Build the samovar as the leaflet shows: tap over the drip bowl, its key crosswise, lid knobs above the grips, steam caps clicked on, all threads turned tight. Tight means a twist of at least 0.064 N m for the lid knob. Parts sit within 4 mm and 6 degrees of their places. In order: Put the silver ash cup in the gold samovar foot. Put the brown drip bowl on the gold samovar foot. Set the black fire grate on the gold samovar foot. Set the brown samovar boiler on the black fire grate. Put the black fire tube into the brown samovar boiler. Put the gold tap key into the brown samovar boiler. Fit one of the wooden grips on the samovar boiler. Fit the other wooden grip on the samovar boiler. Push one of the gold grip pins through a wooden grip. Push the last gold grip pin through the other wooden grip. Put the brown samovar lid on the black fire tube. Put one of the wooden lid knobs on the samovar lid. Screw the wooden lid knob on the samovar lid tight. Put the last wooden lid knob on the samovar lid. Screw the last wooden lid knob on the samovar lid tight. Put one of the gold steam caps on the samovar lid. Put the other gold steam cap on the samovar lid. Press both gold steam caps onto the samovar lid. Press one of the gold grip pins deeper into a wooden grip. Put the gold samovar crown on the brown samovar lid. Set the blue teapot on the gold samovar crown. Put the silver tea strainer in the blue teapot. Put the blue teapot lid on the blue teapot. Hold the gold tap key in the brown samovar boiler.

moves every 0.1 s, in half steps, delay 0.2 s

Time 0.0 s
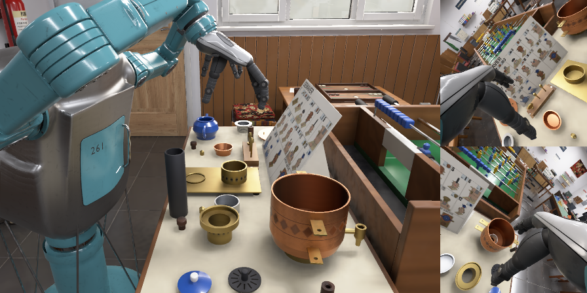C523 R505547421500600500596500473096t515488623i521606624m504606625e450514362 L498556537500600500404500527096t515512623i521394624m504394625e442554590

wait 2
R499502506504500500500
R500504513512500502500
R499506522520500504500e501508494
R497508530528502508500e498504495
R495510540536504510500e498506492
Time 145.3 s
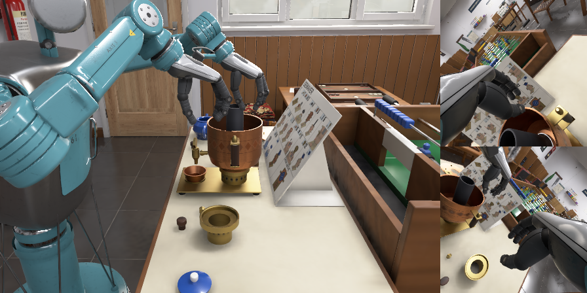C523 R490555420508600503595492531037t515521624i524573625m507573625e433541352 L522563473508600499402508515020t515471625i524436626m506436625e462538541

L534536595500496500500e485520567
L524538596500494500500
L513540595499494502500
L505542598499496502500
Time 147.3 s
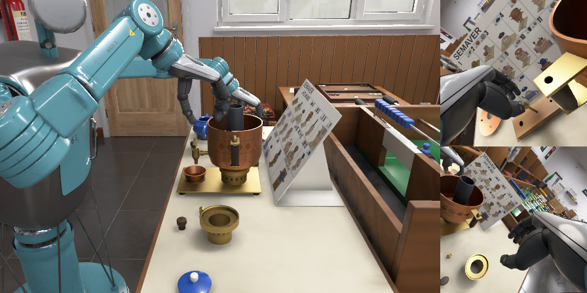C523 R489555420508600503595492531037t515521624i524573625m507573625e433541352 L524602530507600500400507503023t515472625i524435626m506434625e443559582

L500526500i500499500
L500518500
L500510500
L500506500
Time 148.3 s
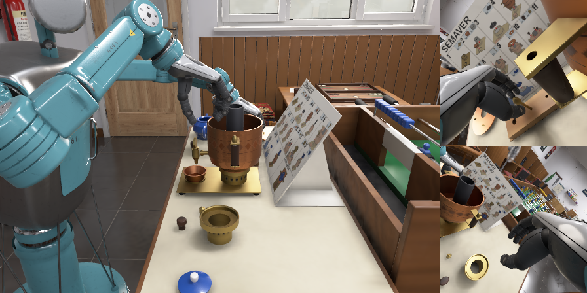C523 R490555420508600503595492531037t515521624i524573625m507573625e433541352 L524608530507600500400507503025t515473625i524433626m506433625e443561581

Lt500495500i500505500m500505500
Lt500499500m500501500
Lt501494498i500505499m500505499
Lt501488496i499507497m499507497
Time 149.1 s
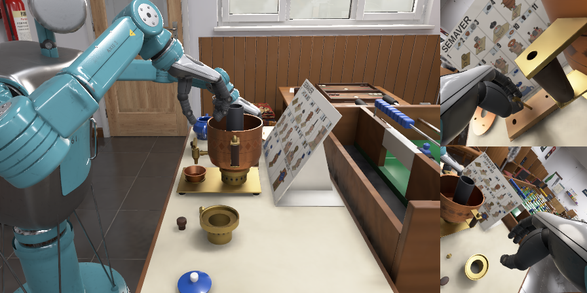C523 R490555420508600503595492531037t515521624i524573625m507573625e433541352 L524608530507600500400507503005t515464624i524444625m506444625e443561581

L500474500
L500462500t501491497
L500452500t501492498m500504498e501474503
L500460500t501493498i499504498
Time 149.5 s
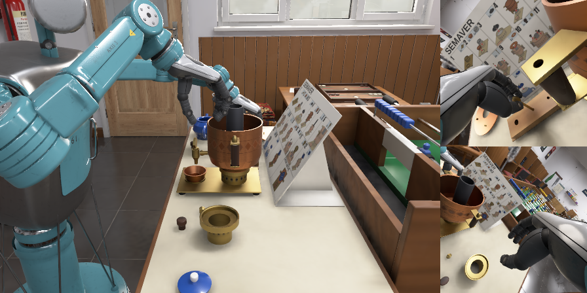C523 R490555420508600503595492531037t515521624i524573625m507573625e433541352 L524603530507600500400507503005t515464624i524444626m506443625e443560581

L500480500t500494498
Lt500494498i499503499m500503499
hold
Lt501493498
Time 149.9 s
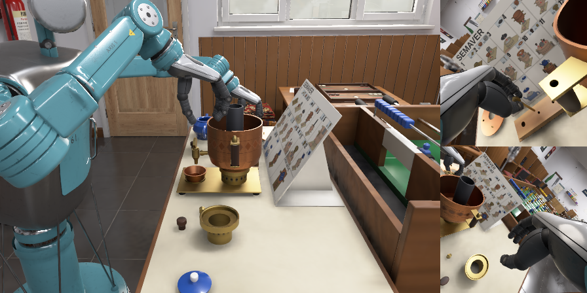C523 R490555420508600503595492531037t515521624i524573625m507573625e433541352 L524598530507600500400507503006t515465624i524444625m506444625e443557582

L499488497i499504499
L495468493
L489442487499500502500
L486422484t501494499
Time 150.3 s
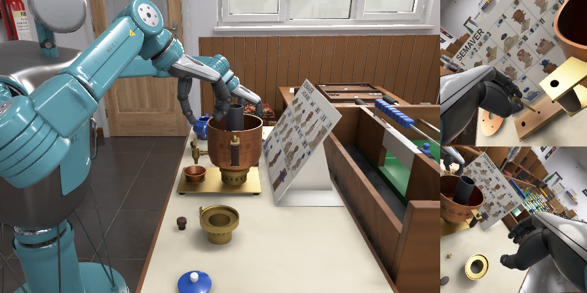C523 R490555420508600503595492531037t515521624i524573625m507573625e433541352 L524596530507600500400507503006t515465624i524444626m506443625e443556581

L482412479m500503499
L479406475497500501500t500495499i499503499e510456490
L475402471m500502499e513454484
L472402467499500502500t500497499i499502499m500501499e512450482
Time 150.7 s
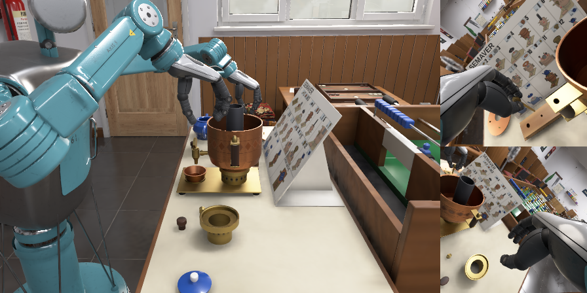C523 R490555420508600503595492531037t515521624i524573625m507573625e433541352 L520580526506600499400506503006t515465624i524444626m506443625e445548580

L471406464t500498499
L471406464499500502500i500501499
L470428466t501497499m500501500
L472466467499500502500t501493498i499503499m500502499
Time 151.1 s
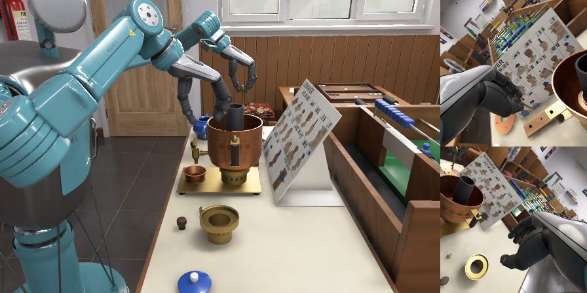C523 R489555420508600503595492531037t515521624i524573625m507573625e433541352 L514560519505600498400506503007t515466624i524444625m506443625e448538575

L477506474t501491498i499504499m500504499
L489536487t501491497i499505498m500505498
L497542496
Lt501493498i499504499m500504498
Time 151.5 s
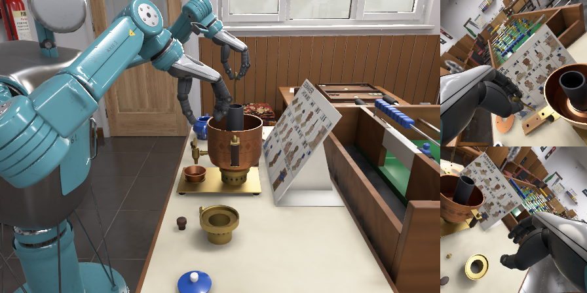C523 R489555420508600503595492531037t515521624i524573625m507573625e433541352 L509556513505600498400505503006t515465624i524444625m507443625e449537574

hold
Lt501492498
hold
L502506501t500494498m499503499
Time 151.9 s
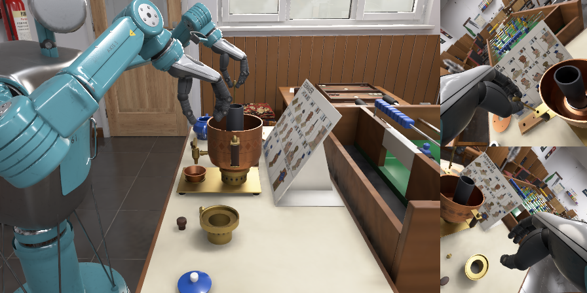C523 R489555420508600503595492531037t515521624i524573625m507573625e433541352 L509559513505600497400505503006t515465624i524444625m507444625e449539574

L500516500
L500518500501500498500t500495499i499503499m500502499
L500514500
L501510498
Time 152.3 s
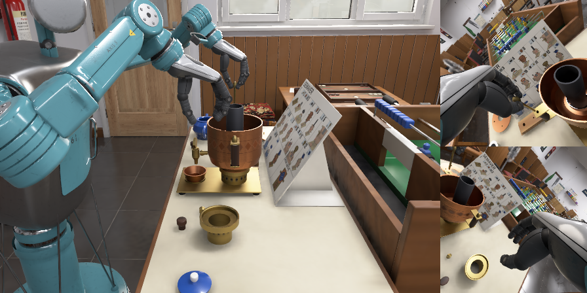C523 R490555420508600503595492531037t515521624i524573625m507573625e433541352 L509561513505600497400505503006t515465624i524444625m506443625e448540575

L500510500
L500510500t501496499i499502499
L500510500
L500508500t500497499i500502499m500502499
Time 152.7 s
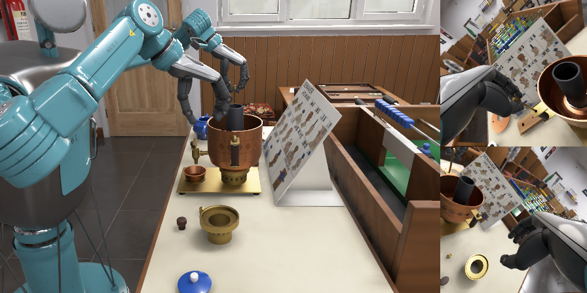C523 R490555420508600503595492531037t515521624i524573625m507573625e433541352 L509563513505600498400505503007t515465624i524444625m507443625e448541575

hold
hold
Lt500495498
Lt501494498
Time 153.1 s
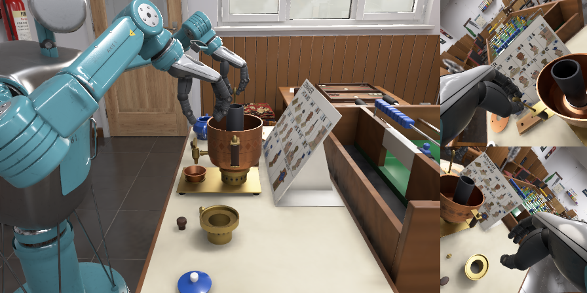C523 R490555420508600503595492531037t515521624i524573625m507573625e433541352 L509564513505600498400505503007t515466624i524444625m507443625e448542575

L500504500i499503499m499503499
L500510500t501492498i499504499m499504498
L498520499t501491498
L498524499i499505498m500504498
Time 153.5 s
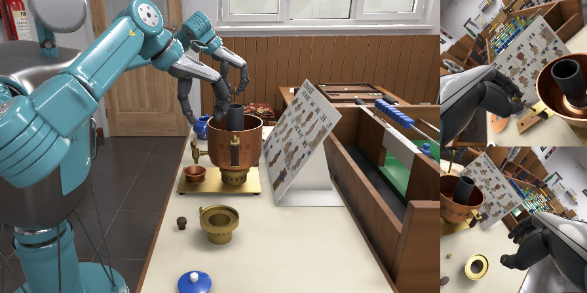C523 R490555420508600503595492531037t515521624i524573625m507573625e433541352 L509565513505600498400505503006t515465624i524444625m506443625e448542575

L500528500e497510505
L502530501t501493498i499504499e497510505
L500530500t500494498i499503499m500503499e497512505
L498530499t500495498e498514504
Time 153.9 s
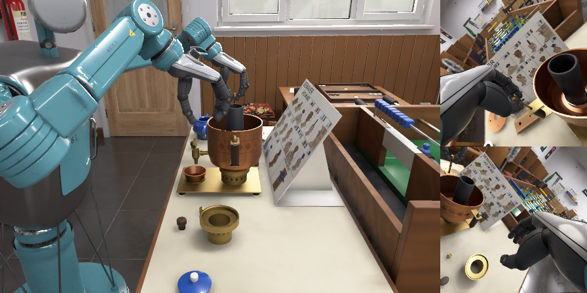C523 R490555420508600503595492531037t515521624i524573625m507573625e433541352 L509571513505600498400505503006t515465624i524444625m506443625e448545577

L500528500t500496499i499503499e498514504
L500528500i499502499m500502499e494510506
L500524500t501494498m500503499
L500520500
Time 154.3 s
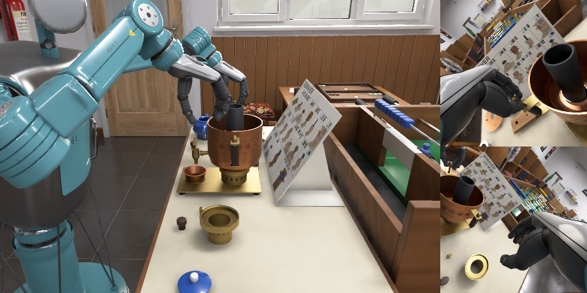C523 R490555420508600503595492531037t515521624i524573625m507573625e433541352 L509577513505600498400505503006t515465624i524444625m506443625e447547577

L500516500i499503499
L500510500i499504499
L500506500t501492498i499505499m500504498
hold
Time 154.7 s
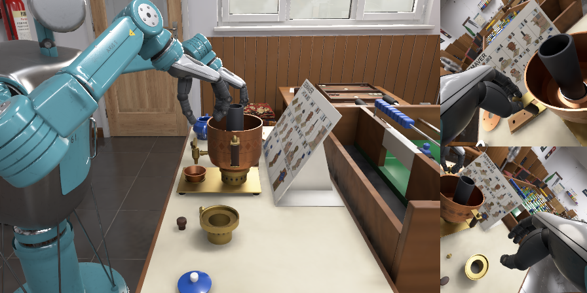C523 R490555420508600503595492531037t515521624i524573625m507573625e433541352 L509581512505600498400505503006t515465624i524444625m506443625e447549578

hold
Lt500493498
Lt500494498i499503498
Lt500497499i500502499m500502499
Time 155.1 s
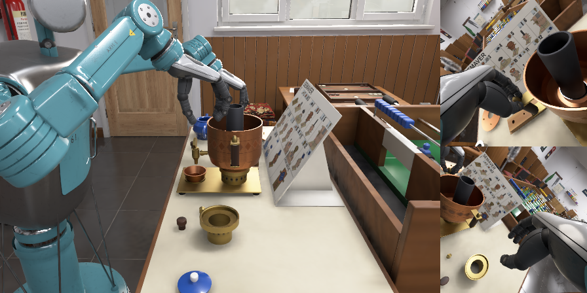C523 R490555420508600503595492531037t515521624i524573625m507573625e433540352 L509581513505600498400505503006t515465624i524445626m507443625e447549578

Lt501500500i500500501m500500501
Lt500501500i500499500m500499500
Lt500501500i500498500m500498500
Lt500502500i500497500m500497500
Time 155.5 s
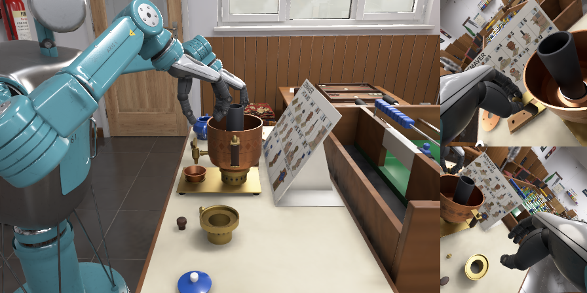C523 R489555420508600503595492531037t515521624i524573625m507573625e433540352 L509581512505600498400505503008t515466624i524444626m507443626e447549578

Lt500502500i500497500m500497500
Lt500505500i500493500m500493500
Lt500503500
Lt500501500m500497500
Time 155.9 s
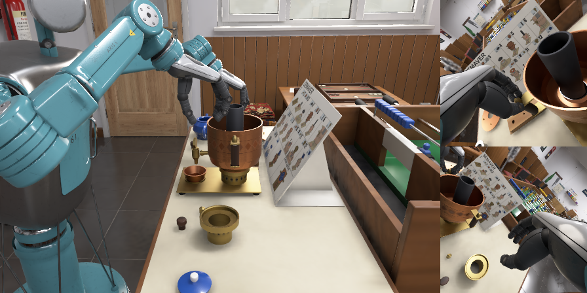C523 R489555420508600503595492531037t515521624i524573625m507573625e433540352 L509581512505600498400505503015t515469624i524440626m507439625e447549578

hold
hold
hold
L500492500
L500476500
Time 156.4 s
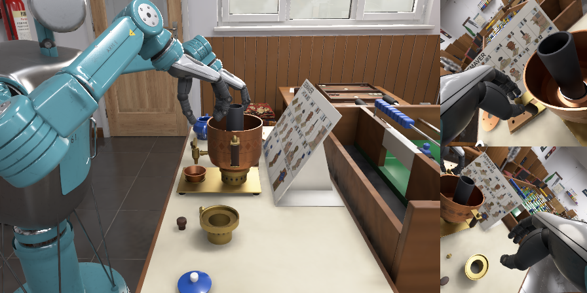C523 R490555420508600503595492531037t515521624i524573625m507573625e433540352 L509581512505600498400505503020t515470624i524435626m507436625e447549578

L500466500
L500462500
L500472500
L500486500
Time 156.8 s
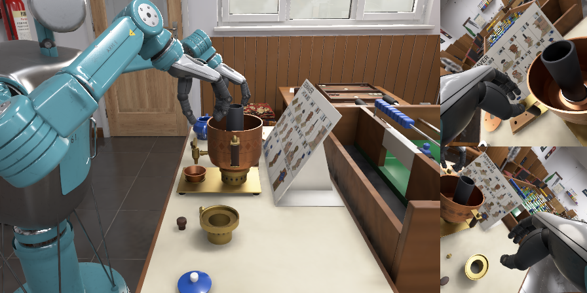C523 R489555420508600503595492531037t515521624i524573625m507573625e433540352 L509575512505600498400505503020t515470624i524435626m507436625e447546577

hold
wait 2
Lt500505501i499494501m499503498
Lt500517502i498481502m498515486
Lt500529501i495469500m499521468
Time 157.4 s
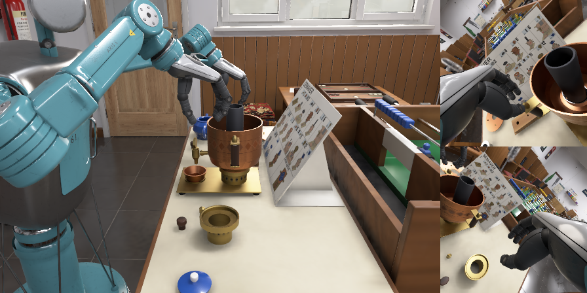C523 R490555420508600503595492531037t515521624i524573625m507573625e433540352 L509573512505600498400505503021t515471625i524434626m506436625e447546577

Lt501532499i494468498m500514460
Lt500525497i494479497m501505466
Lt500515497i496489497
Lm501500492
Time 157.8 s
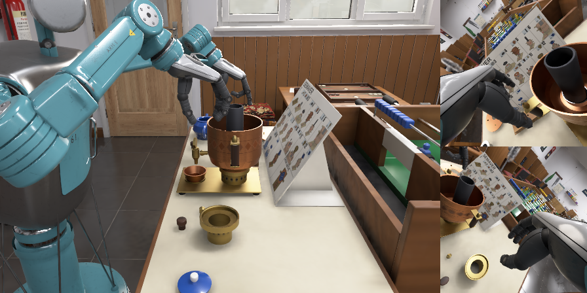C523 R490555420508600503595492531037t515521624i524573625m507573625e433540352 L509573512505600498400505503064t516505625i518398625m505456582e447546577

hold
hold
Rt500496501i499505502m499497498
Rt500487502i497515503m499484488
Rt500477501i496525501m499472468
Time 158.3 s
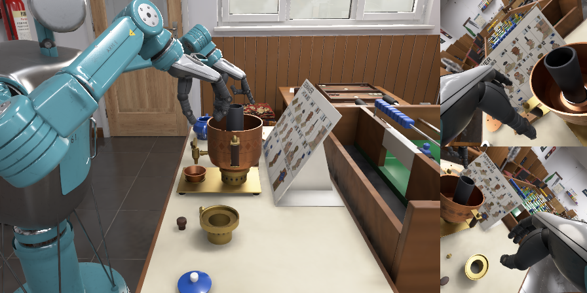C523 R490555420508600503595492531038t515520624i524574625m507573625e433540352 L509573512505600498400505503071t515512623i516396624m506456574e447546577

Rt500474499i494522498m500477459
Rt500480497i494516496m501489465
hold
Rm500500493
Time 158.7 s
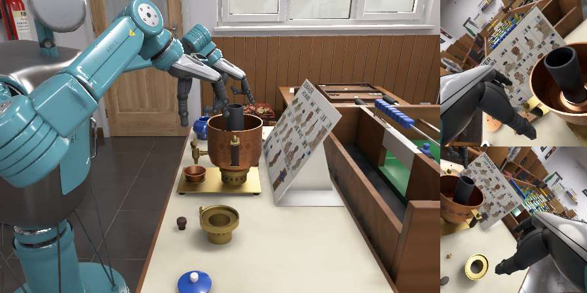C523 R490555420508600503595492531066t515492624i518602625m506544582e433540352 L509573512505600498400505503071t515512623i516396624m506456574e447546577

hold
Rm500500499
B499503499
B499508496
B499515493
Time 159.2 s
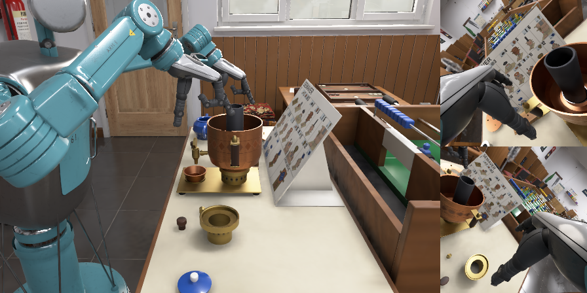C523 R489555420508600503595492531072t515488623i516606624m506544575e433540352 L509573512505600498400505503071t515512623i516396624m506456574e447546577

B499521490
B498527488
B498533486
B498538483
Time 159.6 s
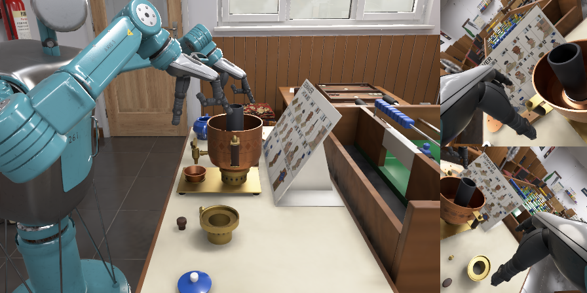C523 R488555424508600503596492528072t515488623i516606624m506544575e429541359 L510573516505600498400505505071t515512623i516396624m506456574e450546583

B498543480
B497548478
B497552476
B497556475
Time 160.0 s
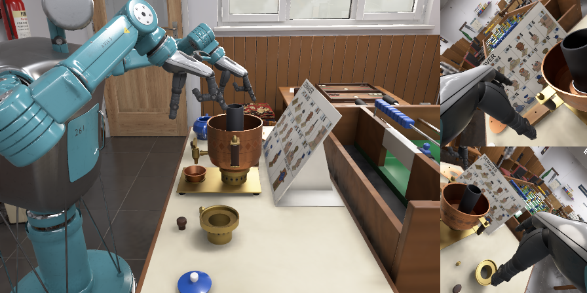C523 R485555436508600503597492522072t515488623i516606624m506544575e422541373 L512573526505600497401505512071t515512623i516396624m506456574e456546596

B497560473
B497563471
B497566470
B497568469
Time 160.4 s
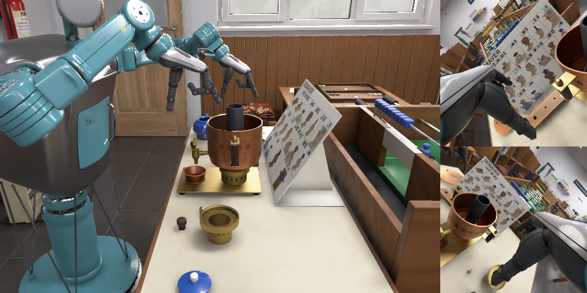C523 R481555452508600502599492514072t515488623i516606624m506544575e414541394 L516573540505600497402505520071t515512623i516396624m506456574e466546613

B497570468
B497572468
B497573467
B497572467
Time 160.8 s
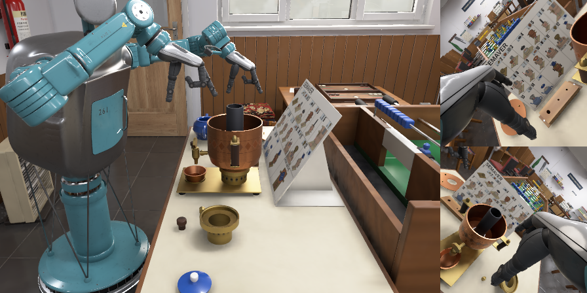C523 R479555468508600501599492506072t515488623i516606624m506544575e406541420 L521573553505600497404505528071t515512623i516396624m506456574e480546633

B497572467
B497572468
B497571468
B497569469
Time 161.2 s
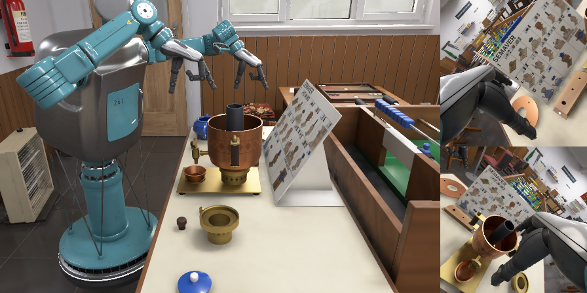C523 R478555488508600501600492496072t515488623i516606624m506544575e401541447 L529573567504600496408505538071t515512623i516396624m506456574e496546652

B497566470
B497563471
B497560472
B498557474
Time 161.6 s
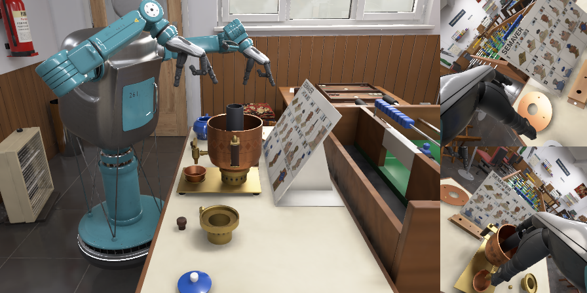C523 R480555506508600500599492486072t515488623i516606624m506544575e399541473 L538573581504600496411505546071t515512623i516396624m506456574e512546667

B498553476
B497548478
B497543480
B498539482
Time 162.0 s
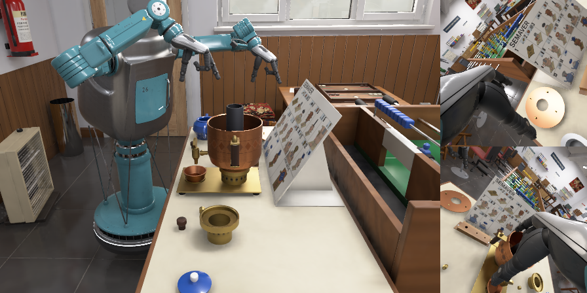C523 R483555521508600499597492479072t515488623i516606624m506544575e399541493 L546574591503600495415505553071t515512623i516396624m506456574e526546679

B498534485
B498528488
B499521490
B499515493
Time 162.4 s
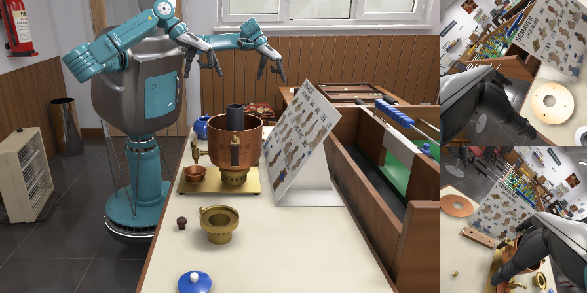C523 R485555531508600499596492474072t515488623i516606624m506544575e400541506 L552574597503600495418505557071t515512623i516396624m506456574e536546685

B499510496
B500505498
B500508496
B501519490
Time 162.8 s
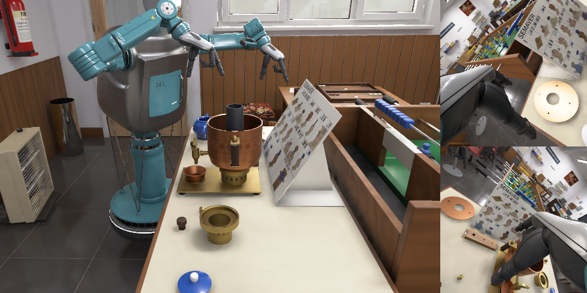C523 R486555535508600498596492472072t515488623i516606624m506544575e400540510 L554573600503600495419505559071t515512623i516396624m506456574e539546687

B502534483
B502547478
B503555474
B503559471
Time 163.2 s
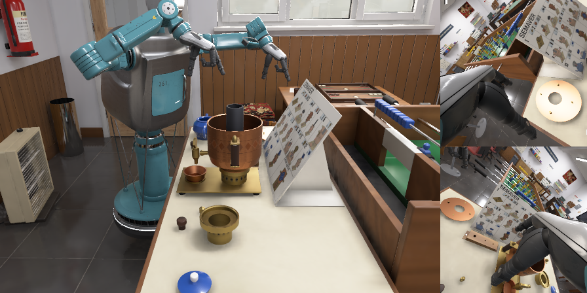C523 R488555541508600498594492467072t515488623i516606624m506544575e402541521 L559573603503600495422505562071t515512623i516396624m506456574e549546691

B504559470
B503556472
B503549476
B502538481
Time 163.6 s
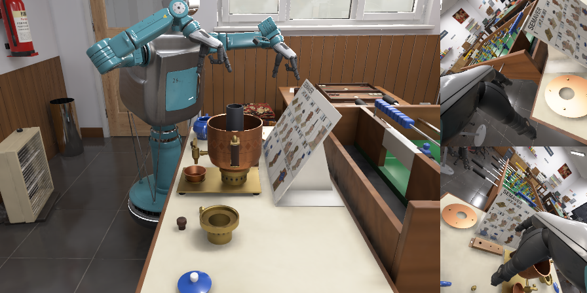C523 R494555552508600497591492460072t515488623i516606624m506544575e407541541 L570573608502600495427505568071t515512623i516396624m506456574e569546698

B501525487
B500511494
hold
hold
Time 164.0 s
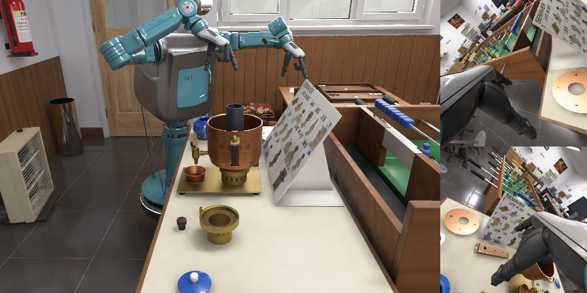C523 R499555560508600497589492456072t515488623i516606624m506544575e410540550 L577574612502600495431505572071t515512623i516396624m506456574e578546701

hold
hold
hold
hold
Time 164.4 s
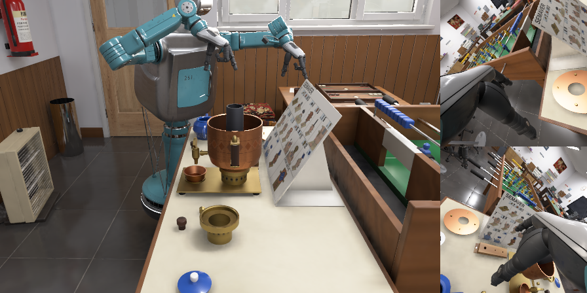C523 R498555559508600497589492456072t515488623i516606624m506544575e410540550 L577573611502600495431505572071t515512623i516396624m506456574e578546700

R511518506503508499500t500508501i499496501 L484512492499506502500t500496501i499506501
R526538511505516498500t500514501i499491501 L466524482497512505500t500491501i499511501
R539558516507524499500t500514501i499489501 L453536468496518507500t500487501i500512500
R546572520508530498500t500505500i500492500 L447546458495522509500t500488500i500507499
R551580523509532496500t500504500i500494500 L455556444494524511500t500495501i500499500
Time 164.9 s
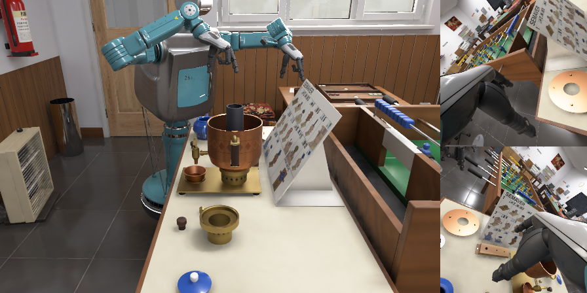C523 R503562561508600500584493446054t515501624i515596625m506544575e415543550 L571578608499600493436504577056t515503624i515408626m506456574e578548698

R555584525509534496500t500504500 L475562432494526511500t500485500i500511500m500500498
R557584526509536496500t500510500i500492501m500500498 L510564430494528511500t500497500i500503500m499500500
R558584526510536494500t500501500i500498500m500499500e570536512 L540566437495528513500t500490500i500510500m500500499
R558582526508536493500t500498500e571536520 L558568450495526513500t500505500i500495500m500500501e490530476
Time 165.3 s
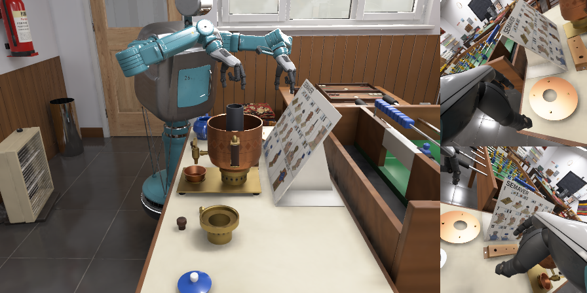C523 R515580566511599504568495427045t515507624i515589625m506544574e428550550 L565590594490599491452503588039t515490625i515416626m506456573e576556691

R562580528508536493500m500500501e575542526 L564572461496526512500
R564576529509536491500e577548534 L553578476496526512500
R564576529507536490500e573548537 L536584487497524510500
R547582523505534491500e557550537 L519576494496516507500
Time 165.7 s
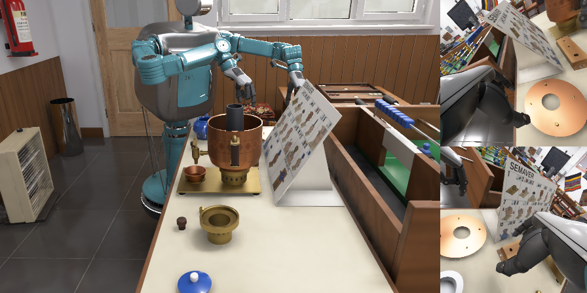C523 R526594572516598507549498413046t515505625i515589625m506543574e444559556 L575603586480598492468501595045t515494625i515412626m506456574e573563685

R527584517505532491500e536552530 L507560499498508504500
R511576508504524493500e516544522 L500532500499504502500
R504562502502514496500 L500512500
R500534500
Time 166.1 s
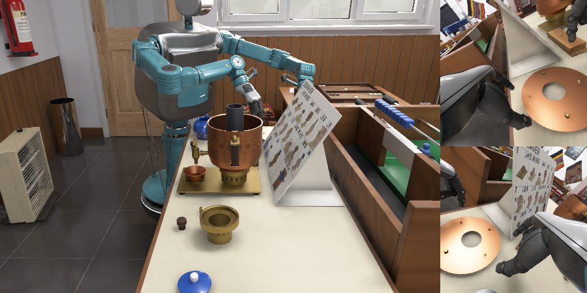C523 R535612576524597506526500404046t515505624i515589625m506544575e453569562 L578618585474596494478501597047t515495625i515411626m506456574e571570682

hold
hold
hold
hold
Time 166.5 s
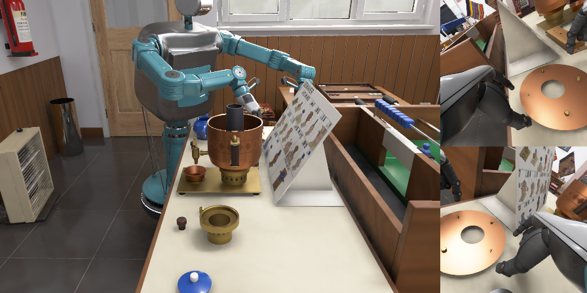C523 R535618576525597505523500403047t515505624i515589625m506544575e453572563 L578618585474596493478501598047t515495625i515411626m506456574e571570682

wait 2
R499498497
hold
R500500500
hold
R500504500 L500504500
R502520496 L504518500
R503536495498500499500 L507534499499498497500
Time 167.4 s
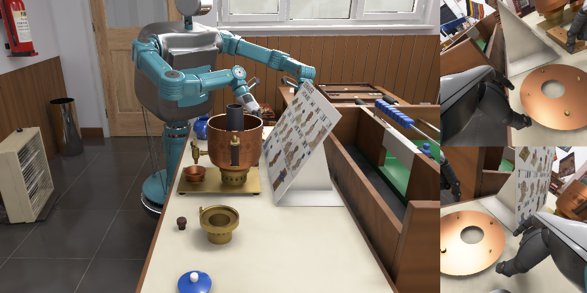C523 R535618576525597505523500403047t515505624i515589625m506544575e453572563 L578618585474596493478501598047t515495625i515411626m506456574e571570682

R502542496 L504540497
R500536500 L501534498
R500528500 L500526500
R500518500 L500518500
